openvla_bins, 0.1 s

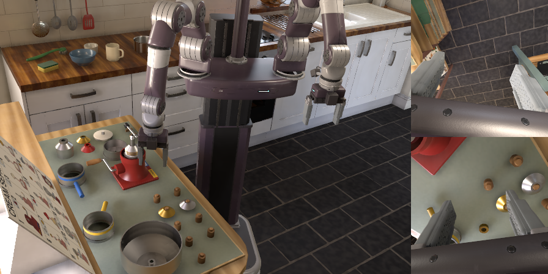R -182 84 1427, -7 84 53, 100 7 2, 72. L 381 -56 1356, -6 84 53, 99 -1 14, 94. Base. Camera 1012, 6 -84 -53

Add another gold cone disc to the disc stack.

137 147 125 127 133 131 196 128 128 128 128 128 128 255 128 128 128
